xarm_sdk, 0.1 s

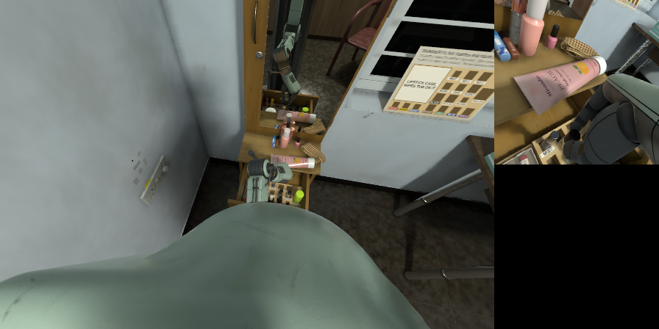R 544 -9 161, 6 9 -99, 57 -82 -4, 5, tips 19 38 148, 21 72 150, 8 54 76, -13 52 67. Base. Camera 96 16 1005, 50 13 -86, 25 -97 0
arm.set_servo_cartesian([544.0, -9.3, 161.0, -177.6, -6.1, 34.3])
arm.set_gripper_position(39)
arm.move_thumb(19.0, 38.4, 148.1)
arm.move_index(21.2, 71.8, 150.1)
arm.move_middle(8.2, 53.8, 76.1)
arm.move_ring(-13.4, 51.9, 67.1)
base.move(0.0, 0.0, 0.0)

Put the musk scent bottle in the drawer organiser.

arm.set_servo_cartesian([530.7, -11.3, 115.9, -179.0, -7.0, 38.1])
arm.set_gripper_position(0)
arm.move_thumb(20.8, 49.5, 145.0)
arm.move_index(22.7, 60.6, 146.7)
arm.move_middle(8.1, 53.3, 76.3)
arm.move_ring(-13.3, 51.9, 67.0)
